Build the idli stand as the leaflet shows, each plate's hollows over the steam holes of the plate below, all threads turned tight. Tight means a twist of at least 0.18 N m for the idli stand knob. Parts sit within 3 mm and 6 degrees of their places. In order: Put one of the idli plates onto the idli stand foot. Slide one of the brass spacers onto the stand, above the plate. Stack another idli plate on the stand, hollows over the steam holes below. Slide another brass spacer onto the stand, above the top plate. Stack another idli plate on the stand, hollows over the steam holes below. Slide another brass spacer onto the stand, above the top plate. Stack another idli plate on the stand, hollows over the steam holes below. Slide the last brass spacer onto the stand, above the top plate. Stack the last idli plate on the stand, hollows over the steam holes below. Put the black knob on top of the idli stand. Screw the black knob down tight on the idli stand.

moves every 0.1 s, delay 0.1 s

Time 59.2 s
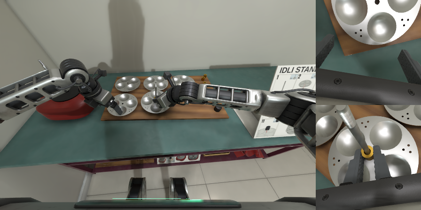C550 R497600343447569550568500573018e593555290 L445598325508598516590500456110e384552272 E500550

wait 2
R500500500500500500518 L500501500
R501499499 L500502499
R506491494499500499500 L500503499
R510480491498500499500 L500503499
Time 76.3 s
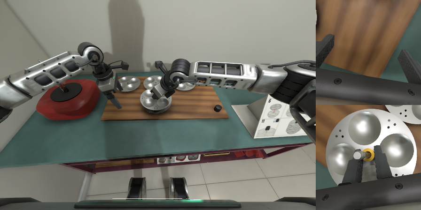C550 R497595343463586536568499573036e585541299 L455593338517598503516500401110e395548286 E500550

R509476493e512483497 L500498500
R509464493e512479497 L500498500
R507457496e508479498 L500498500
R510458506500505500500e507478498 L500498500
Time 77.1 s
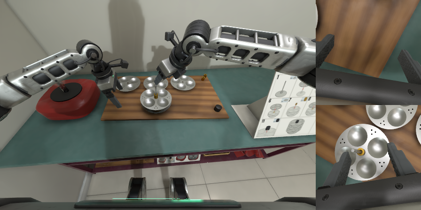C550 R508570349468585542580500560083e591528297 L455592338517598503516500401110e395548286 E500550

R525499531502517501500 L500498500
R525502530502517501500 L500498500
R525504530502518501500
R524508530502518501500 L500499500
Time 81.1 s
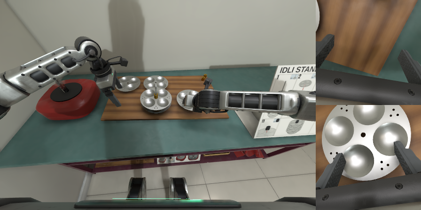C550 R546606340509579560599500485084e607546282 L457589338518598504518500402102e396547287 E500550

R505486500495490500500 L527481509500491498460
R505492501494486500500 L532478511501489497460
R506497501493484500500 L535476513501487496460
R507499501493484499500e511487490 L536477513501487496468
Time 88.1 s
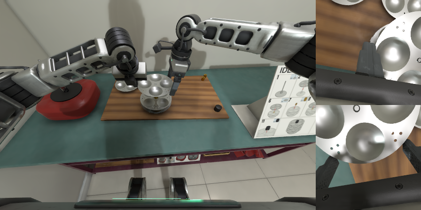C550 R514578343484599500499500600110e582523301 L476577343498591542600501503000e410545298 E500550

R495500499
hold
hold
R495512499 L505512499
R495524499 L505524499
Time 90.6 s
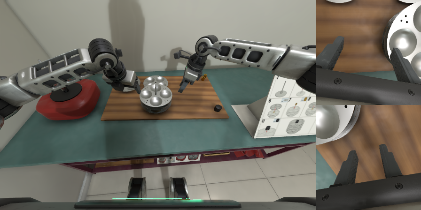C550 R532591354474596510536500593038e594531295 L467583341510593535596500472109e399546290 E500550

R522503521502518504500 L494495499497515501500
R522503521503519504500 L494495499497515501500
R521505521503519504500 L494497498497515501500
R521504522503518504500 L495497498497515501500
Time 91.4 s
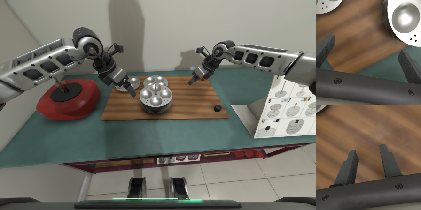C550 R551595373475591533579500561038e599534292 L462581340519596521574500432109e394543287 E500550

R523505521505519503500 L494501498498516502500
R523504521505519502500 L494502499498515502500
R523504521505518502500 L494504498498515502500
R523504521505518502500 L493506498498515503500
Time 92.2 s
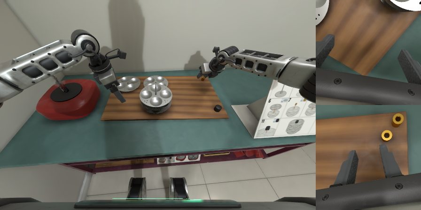C550 R572599391495583555600500510038e596537293 L457586338518598507536500407109e394543287 E500550

R518503515504513500500 L495512499499510502500
R512502510503509500500 L497510499499507501500
R506501505502505500500
R502500502 L499501500500501500500
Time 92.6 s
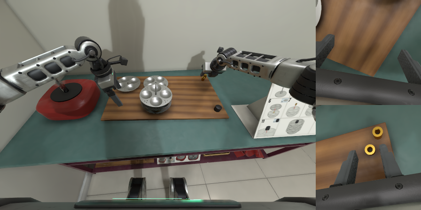C550 R577600395503581559600500495038e593538295 L455590338517598504525500403109e394545287 E500550

L500500500
L500500500
R500502500
R500510504
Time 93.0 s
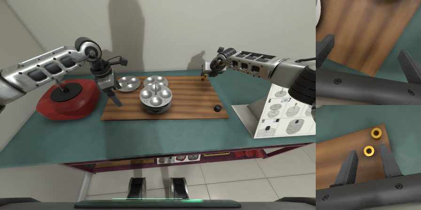C550 R577600395503581559600500495038e593538295 L455590338517598504525500403109e394545287 E500550

R499519507
R499521506
R500518504
R501510502
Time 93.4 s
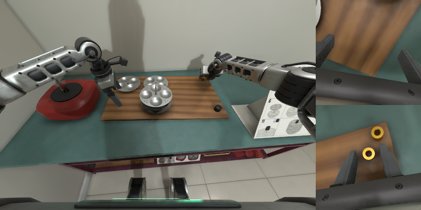C550 R577608398503581559600500495038e588543297 L455590338517598504525500403109e394545287 E500550

hold
hold
R500500499499500500462
hold
hold
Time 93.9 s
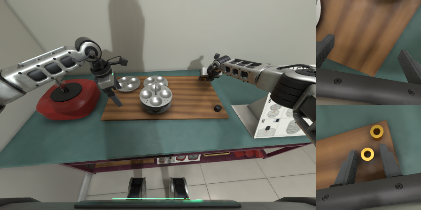C550 R577609398503581558600500495020e587544297 L455590338517598504525500403109e394545287 E500550

hold
R500497500
R498486499
R495473497501499500500
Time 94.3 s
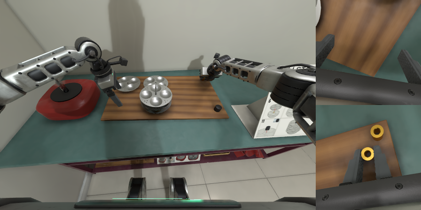C550 R577607398503581558600500495019e588542297 L455590338517598504525500403109e394545286 E500550

R483468487500494500500
R470471477500490500500
R463474471500488500500
R460476469500487500500
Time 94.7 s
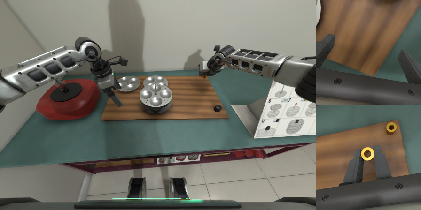C550 R566594389496581559600500507019e597535293 L455590338517598504525500403109e394545287 E500550

R459478469499486500500
R458479469499486500500
R458481468500486500500
R458483467500486501500e504489497 Le500500500
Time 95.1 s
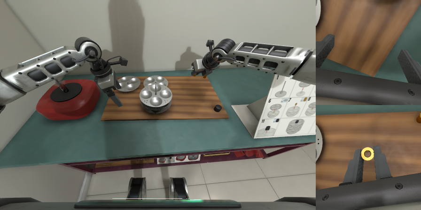C550 R548585376485581557596499527019e602530289 L455590338517598504525500403109e394545287 E500550

R457485467499486501500
R456487466499485500500
R456488466500485500500
R457487467500486500500
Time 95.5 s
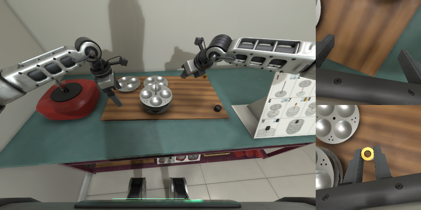C550 R529579362472581552588500547019e602527290 L455590338517598504525500403109e394545287 E500550

R458488466500486500500
R458489466500485500500e490493507
R458488467500486500500e486491509
R461488469499487500500e486492509
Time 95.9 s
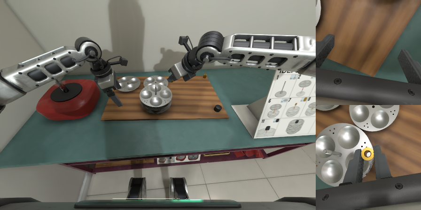C550 R511573347463581545576499565019e597524293 L455590338517598504525500403109e394545287 E500550

R469492475499489500500e489494507
R479494483500493501500
R489497491500496501500
hold
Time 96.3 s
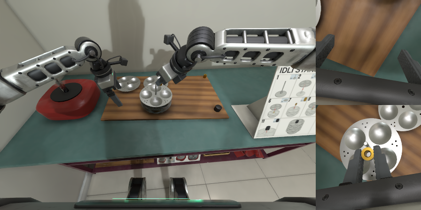C550 R501571339457581540568500573019e593522295 L455590338517598504525500403109e394545287 E500550

hold
hold
R497501504
R494501507
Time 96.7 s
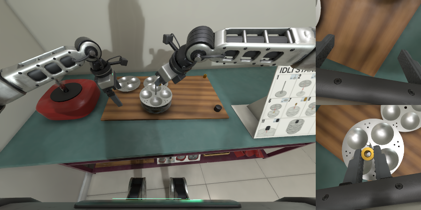C550 R501571340457581540568500573019e593522296 L455590338517598504525500403109e394545287 E500550

R492501508
R492500508
R494501506
R497502503
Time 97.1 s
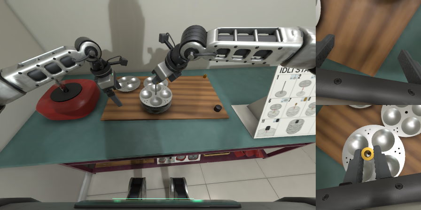C550 R497571343457581540568500574019e589522298 L455590338517598504525500403109e394545287 E500550

R499503501
R500503500
R500504500
R500505500
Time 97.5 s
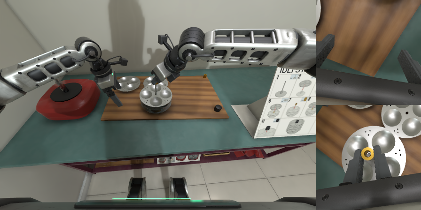C550 R497573343457581540568500573019e589523298 L455590338517598504525500403109e394545287 E500550

R500506500
R500506500
R500503500
hold
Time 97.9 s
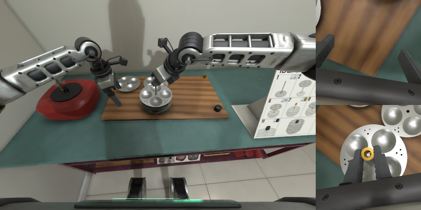C550 R497575343457581540568500573019e589524298 L455590338517598504525500403109e394545287 E500550

hold
R500512500
R500524500
R500528500
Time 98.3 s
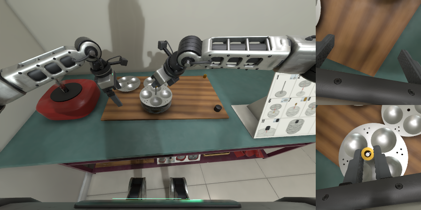C550 R497580343457581540568500573019e589527298 L455590338517598504525500403109e394545287 E500550

R500525500
R501520500
R500514500
R500507500
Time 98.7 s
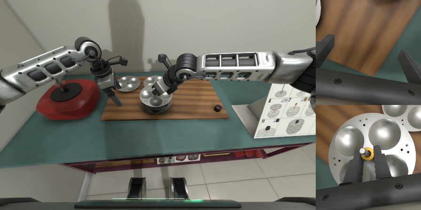C550 R497588343457581540568500574019e588532298 L455590338517598504525500403109e394545287 E500550

hold
hold
R500501500500500499517
R501499499e501494500 L500499500
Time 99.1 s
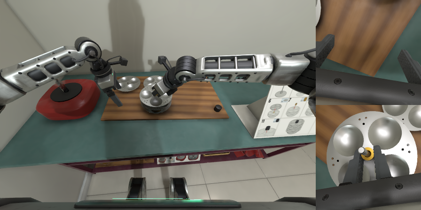C550 R497589343457581540568500574036e588532298 L455590338517598504525500403109e394545287 E500550

R506488496500500500500 L500498500
R510476494 L500497500
R509464501 L500497500
R505460513500499500540 L500497500
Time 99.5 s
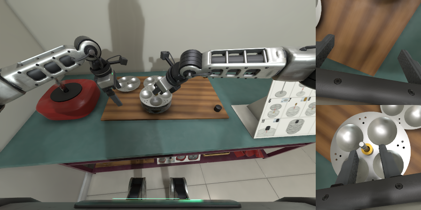C550 R500580342457581540568500573036e592527297 L455589338517598504525500403109e394544287 E500550

R501467530500499500540 L500498500
R497479542500498500518 L500498500
R496492549500498500500 L500498501
R496503550500498501500 L500497500
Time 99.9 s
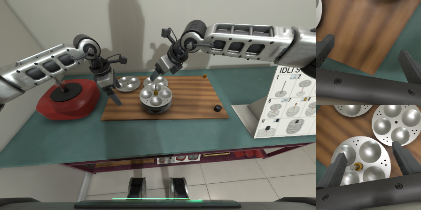C550 R500570359456581539566500575084e586524299 L455588338517598504525500403109e394544287 E500550

R497517546501498501500 L500497500
R497529541
R497538535501499500500 L500499500
R498543530501499500500 L500498500
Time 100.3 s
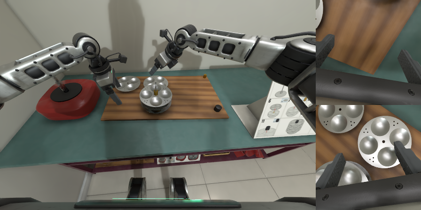C550 R499580376454581538564500577084e574532304 L455587338517598504525500403109e394543287 E500550

R498544526501499500500
R498543524501499500500 L500499500
R499535518 L500499500
R499524512
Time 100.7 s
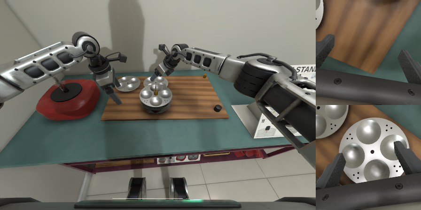C550 R498598386453580537563500578084e561543305 L455586338517598504525500403109e394543287 E500550

R500512506
R500504502500500500500
hold
R500501500
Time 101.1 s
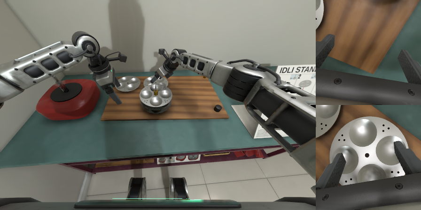C550 R498600388453580537563500578084e558545305 L455586338517598504525500403109e394543287 E500550

hold
R499502500
R499510500
R500519500
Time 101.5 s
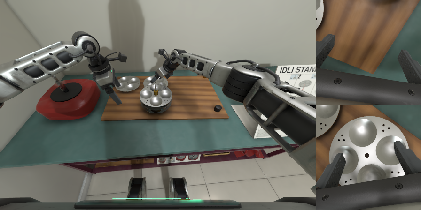C550 R498602388453580538563500578084e557546305 L455586338517598504525500403109e394543287 E500550

R504519501500499500500
R510512501
R515505500
R520502500
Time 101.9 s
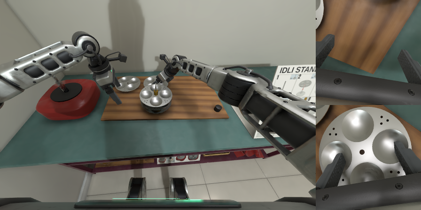C550 R501607388452580537562500579084e557549304 L455586338517598504525500403109e394543287 E500550

R524503501
R527504501
R528504497
R532504494
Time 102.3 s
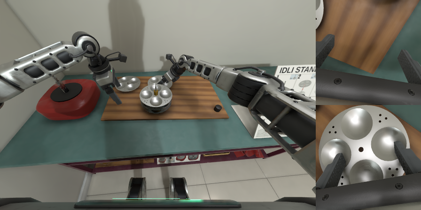C550 R510607388452579537562500579084e566549303 L455586338517598504525500403109e394543287 E500550

R537504491
R540505488
R539506484
R538506480
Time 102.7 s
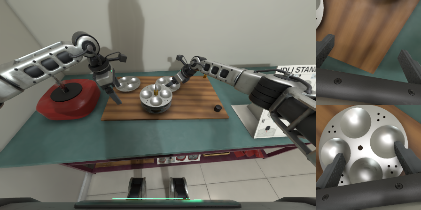C550 R525607383452579538562500579084e582549299 L455586338517598504525500403109e394543287 E500550

R535505477e538496483
R534505475e537494481
R530504472499500499500
R526504469
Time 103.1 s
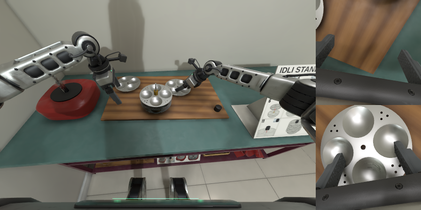C550 R538607373452579538562499578084e598547290 L455586338517598504525500403109e394543287 E500550

R522504466
R520505463
R516505462
R512503461
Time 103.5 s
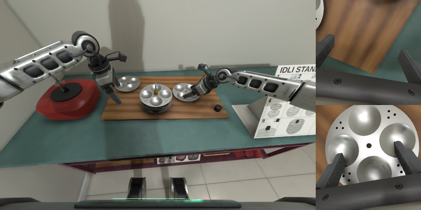C550 R546607359453579538562499578084e610545280 L455586338517598504525500403109e394543287 E500550

R508503460
R506503461
R504503466
R502503473
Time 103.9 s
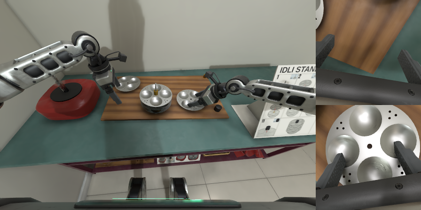C550 R548607344453579538562499578084e618543269 L455586338517598504525500403109e394543287 E500550

R501503483
hold
hold
hold
R501492498499501499500 L513498501500501500500
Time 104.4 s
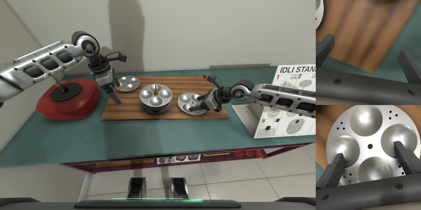C550 R548607340453579538562499578084e619542267 L455586338517598504525500403109e394543287 E500550

R504484499499503499460 L528497502500502500500
R509484502499508498460 L541496502501503501500
R512491504498513498460 L547496502501503500500
R513496505497515498460e501493500 L550496502500503500500
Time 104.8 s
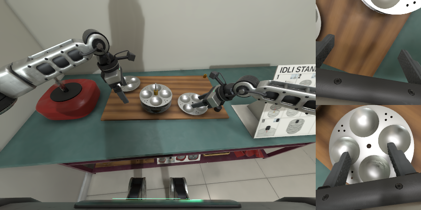C550 R551602340458581540569499573044e620540265 L468585339517599504522501402109e404543295 E500550

R514500504497515498460 L550496503500503500500
R515501504497514497486 L550497503500504500500
R515501503497514497500 L550498502500504500500
R514500504497515498500 L550499502500503500500
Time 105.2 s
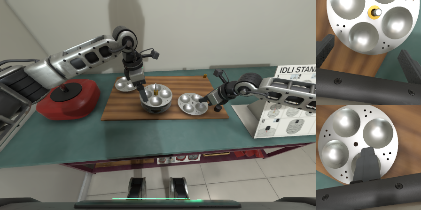C550 R557602342470584545583500556000e621538265 L490583340517599503517500401109e422542303 E500550

R514501504497515499500 L550500502500503499500
R515501503496515499500 L550501503501504499500
R515501503496514498500 L549504503501504500500
R514501503497514498500 L546512502500503500500
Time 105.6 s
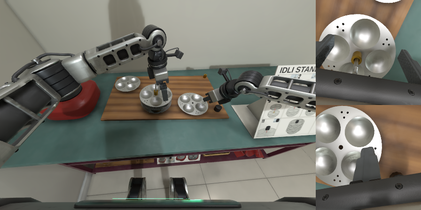C550 R563602343482587546593500536000e620539266 L512584340517599502512500401109e442541307 E500550

R514501503497514499500 L541522502500502500500
R513501503496514499500 L529533502501502500500
R512500503497513499500 L517539501
R509500502498510499500 L507534501500501499500
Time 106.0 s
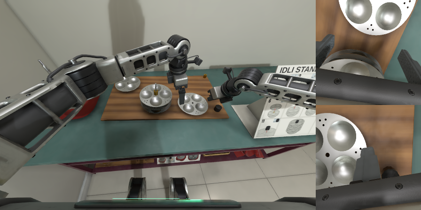C550 R569603345493590544599500516000e619539267 L527594341516599502508500400109e456545305 E500550

R506500500498506500500 L501524500
R503500500499503500500 L500513500
hold
hold
